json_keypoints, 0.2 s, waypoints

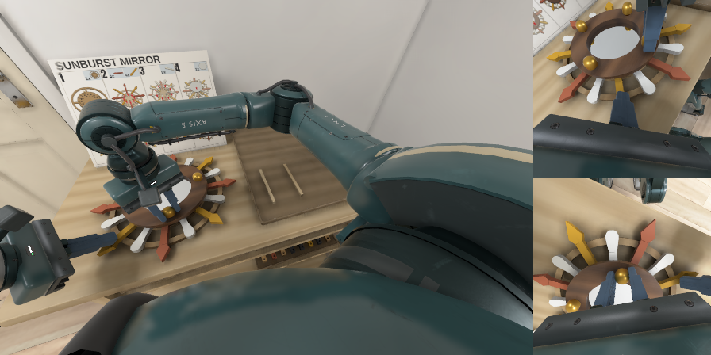R 406 -9 849, 0 0 -100, -25 97 0, 24. L 422 113 836, 31 -65 -70, -94 -13 -30, 0. Base. Head -37 46. Camera 93 -49 1187, 56 -42 -72, -61 -80 0
{"right": {"points": [405.9, -9.3, 968.9, 411.1, -30.0, 848.8, 400.4, 12.4, 849.0]}, "left": {"points": [384.6, 190.2, 919.3, 412.6, 111.3, 832.8, 431.5, 113.8, 838.9]}, "base": [0.0, 0.0, 0.000], "head": [-0.650, 0.799]}

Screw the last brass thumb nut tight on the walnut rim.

{"right": {"points": [406.4, -10.1, 968.0, 402.2, -25.9, 848.0, 410.8, 6.8, 848.1]}, "left": {"points": [384.5, 190.2, 916.3, 411.6, 111.9, 828.8, 430.9, 114.4, 834.9]}, "base": [-0.1, -0.1, 0.000]}
